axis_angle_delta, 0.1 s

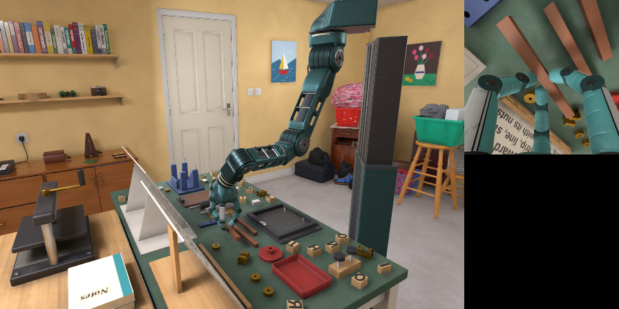R 391 351 53, 0 0 -100, -94 35 0, 16, tips 0 -15 150, 17 10 152, -12 7 150. Base. Camera 136 1169 526, 25 -93 -26, -97 -26 -3

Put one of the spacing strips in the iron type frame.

position: -3.2 -2.5 1.6; rotation: -0.45 0.29 0.84 0.9; gripper: 0.1; thumb: 0.0 0.3 -0.2; index: -1.1 -0.7 -0.6; middle: 0.6 -0.3 -0.3
